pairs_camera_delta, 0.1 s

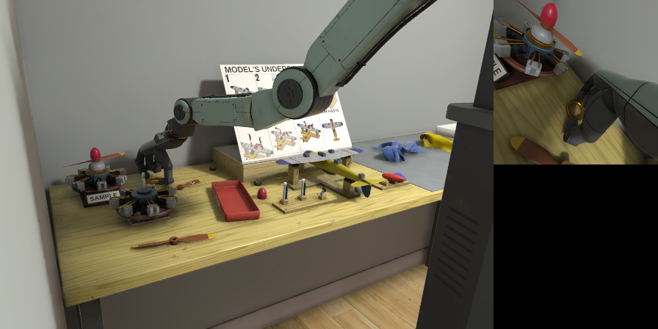R -272 50 1096, -7 94 34, -80 -26 54, 30, tips 21 22 130, 22 91 131, 8 52 90, -13 48 80. Camera 1196, 2 -95 -31

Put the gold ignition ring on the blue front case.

position x=+0 y=+1 z=+0 grip=-1 thumb thumb_x=+0 thumb_y=+2 thumb_z=-1 index index_x=+0 index_y=-2 index_z=-1 middle middle_x=+0 middle_y=+0 middle_z=+1 ring ring_x=+0 ring_y=+0 ring_z=-1
